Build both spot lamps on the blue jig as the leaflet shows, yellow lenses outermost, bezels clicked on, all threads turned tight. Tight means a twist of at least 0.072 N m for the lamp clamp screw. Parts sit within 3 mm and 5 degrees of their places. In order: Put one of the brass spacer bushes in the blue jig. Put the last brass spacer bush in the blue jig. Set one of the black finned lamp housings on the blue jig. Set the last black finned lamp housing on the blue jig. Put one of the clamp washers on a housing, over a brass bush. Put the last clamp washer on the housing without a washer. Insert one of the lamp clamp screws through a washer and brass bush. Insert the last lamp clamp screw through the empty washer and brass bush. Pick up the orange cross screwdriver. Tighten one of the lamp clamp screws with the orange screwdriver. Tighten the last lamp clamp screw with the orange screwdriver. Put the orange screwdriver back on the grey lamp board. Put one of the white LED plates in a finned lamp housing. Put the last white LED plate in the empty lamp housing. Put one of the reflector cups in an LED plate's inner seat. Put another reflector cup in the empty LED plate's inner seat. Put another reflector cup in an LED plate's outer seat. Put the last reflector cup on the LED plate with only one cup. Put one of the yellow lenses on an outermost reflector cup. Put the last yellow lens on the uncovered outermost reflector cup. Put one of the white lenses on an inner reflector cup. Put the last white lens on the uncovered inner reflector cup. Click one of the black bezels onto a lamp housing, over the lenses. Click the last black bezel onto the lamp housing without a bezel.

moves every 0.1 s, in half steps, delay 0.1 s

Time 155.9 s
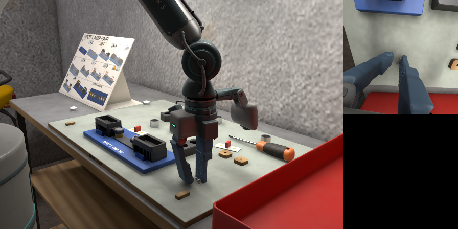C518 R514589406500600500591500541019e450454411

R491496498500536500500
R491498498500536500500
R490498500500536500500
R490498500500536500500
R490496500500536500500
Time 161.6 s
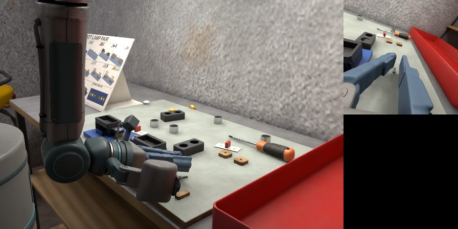C518 R509580408585528544548493412013e453467380

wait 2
R498506502500500498500
R498516502
R498518500
R496514501
R496510501
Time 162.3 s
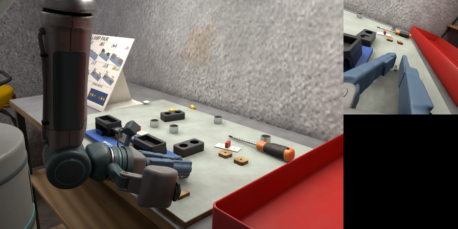C518 R509583408586527544547493412013e456470379

R498508500
R498504500
hold
hold
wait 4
R498500498
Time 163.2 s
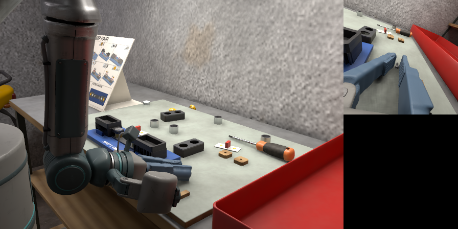C518 R509585409586527544547493412013e457473378

R496502499498498500500
hold
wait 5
R496500499498500500497
hold
hold
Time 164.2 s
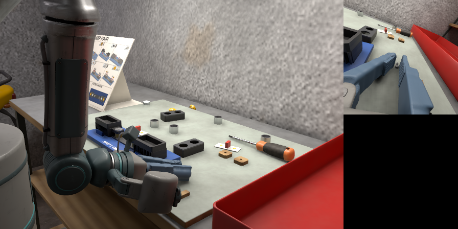C518 R509585409585528545548492413013e457472378

R498500498500500500495
hold
hold
hold
R498496500
R498490500
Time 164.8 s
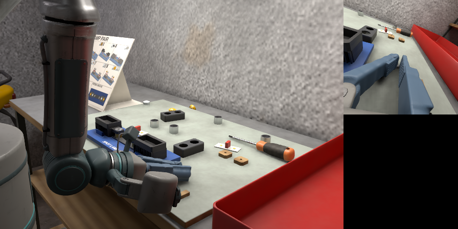C518 R509585409585528545548492413007e457472378

R498484500
R496480499
R496482499
R498486500
R498492500
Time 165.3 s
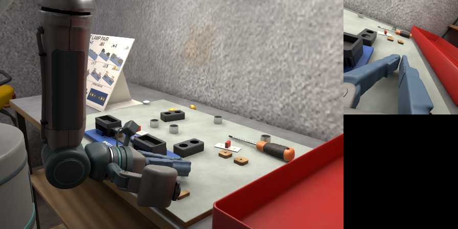C518 R508582408585528545548492413004e454469379

hold
hold
hold
hold
hold
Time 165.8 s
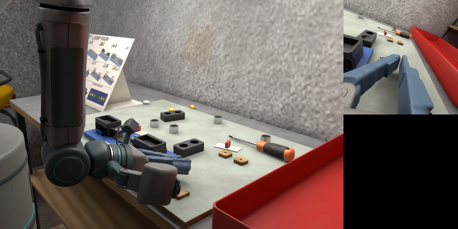C518 R508581408585528545548492413004e454468379

hold
hold
hold
hold
R496488501
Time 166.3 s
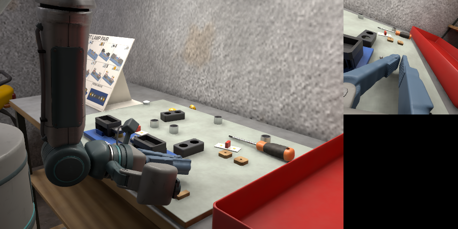C518 R508581408585528545548492413004e454468379

R497478503498496498500
R495476507493482495500
R494480512486468493500
R493486516481452490500
R492488518477442487514
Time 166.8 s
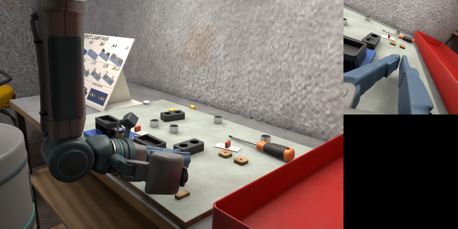C518 R508578410580528553559486420004e451464378

R491490514472438484500
R489492515471436480500
R487496513470436478500
R487496513470438478500
R488496511470438476500
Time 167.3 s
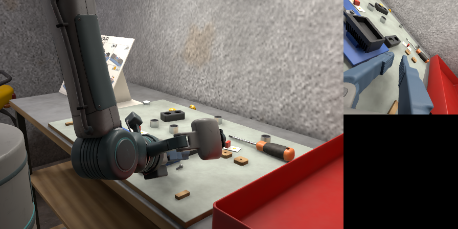C518 R506576414544536582587459471018e449463377

R490496510472438476500
R490498508472440474500
R488498509473440471500
R489498507473440471500
R491500506473440471500
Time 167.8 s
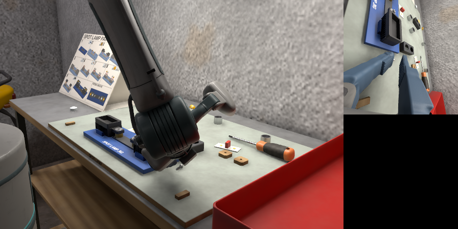C518 R504576417505554584572439534018e451462384

R491500506473440471500
R493500504475442471500
R495500503475442469500
R495500503475440469500
R495500503475440469500
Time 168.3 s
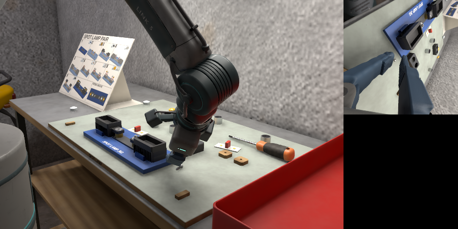C518 R502577417481575563521440577018e452458395

R497500503476440468500
R497500503477440470500
R497500503477440470500
R497502503476440468500
R498500502476440468500
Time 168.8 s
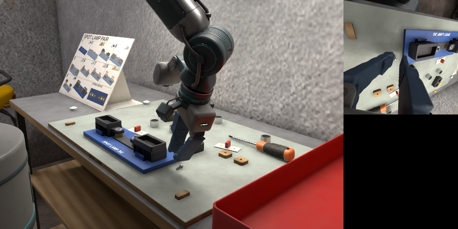C518 R502578418478592531457462582018e447452407

R500500502477442470500
R501502504477446472500
R501502504483456477500
R501502504486468483500
R498504502492480490500
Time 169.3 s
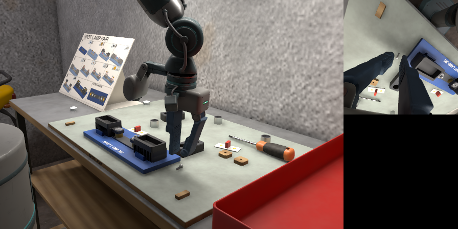C518 R502579419495600504415493552018e440445416

R497504503
R498502500500498500500
R498500500
hold
hold
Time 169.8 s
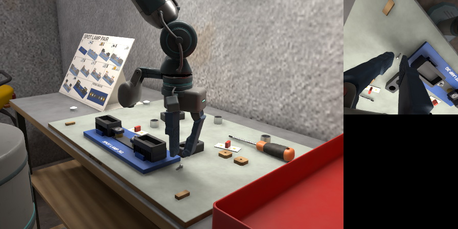C518 R503580419499600500410499544018e439445417

R496502501500508498500
R496508501498514498500
R495510503498518500500
R497512503500516500500
R496520501500510500500
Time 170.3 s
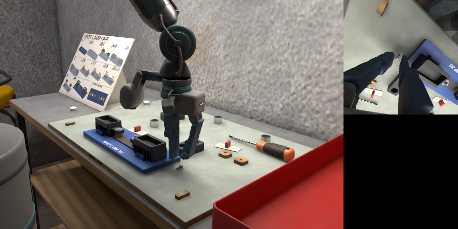C518 R502582420499600499415500553018e440445418

R498526498
R498524500
R498516500
R498508498
R502502498
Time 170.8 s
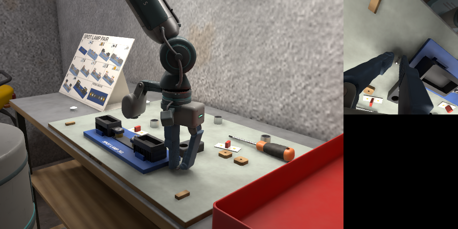C518 R502589420499600499417500555018e444448418

R503498497502502500500
R503498495502506500500
R503498493500512498500
R505498493500518498500
R508496490500524500500
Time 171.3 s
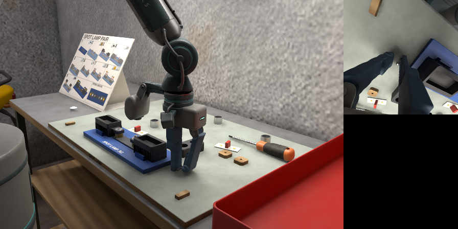C518 R504589419500600500420500560018e445449417

R510496488500528500500
R508498488500528500500
R506498488500528500500
R504498489500526500500
R504498491500524498500
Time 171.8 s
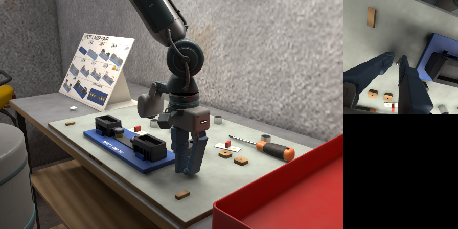C518 R506589415499600500439500579018e446450416

R503496493500526498500
R501496494500532500500
R501498494500536500500
R501498494500536500500
R501498494500536500500
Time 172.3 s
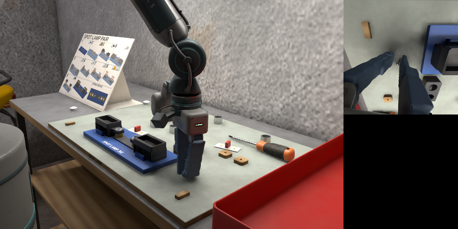C518 R507589413500600500464500593018e447451415

R498498492500536500500
R498496492500536498500
R498496492500536498500
R498498492500536500500
R496498493500536500500
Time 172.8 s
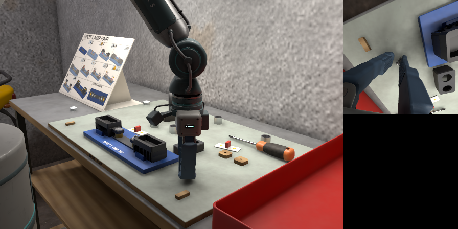C518 R508589411500600500499500600018e447451414

R496498493500536500500
R496496493500536500500
R497496495500536498500
R495498495500536498500
R494498493500534500500
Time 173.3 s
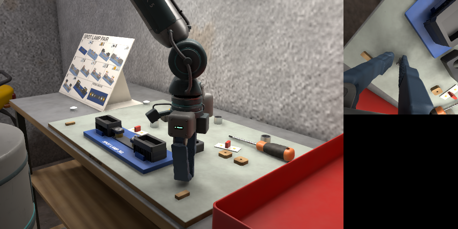C518 R507589410500600499533501594018e447451413

R494498493500534500500
R494498493500536500500
R492498494500536500500
R493498495500536498500
R493496495500536498500
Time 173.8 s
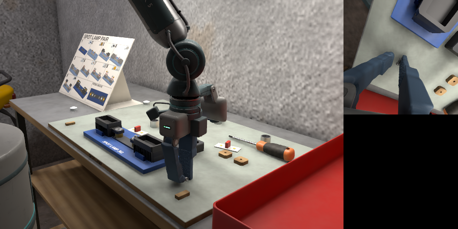C518 R506589408500600499566501575018e446450412

R493498495500536500500
R493498495500536500500
R491498496500536500500
R491498496500536500500
R491498496500536500500
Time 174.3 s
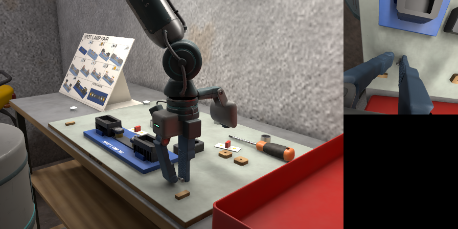C518 R505589407500600500588501548018e445450411

R491498498500536500500
R489498498500536500500
R489498498500536498500
R489496498500536498500
R490498500500536500500
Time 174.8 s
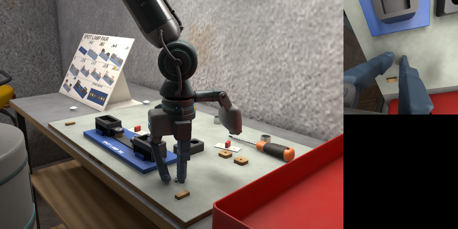C518 R503589406500600500598500519018e445449411

R492498500500536500500
R492498500500536500500
R492498502500534500500
R492498502500532500500
R492496502500526500500
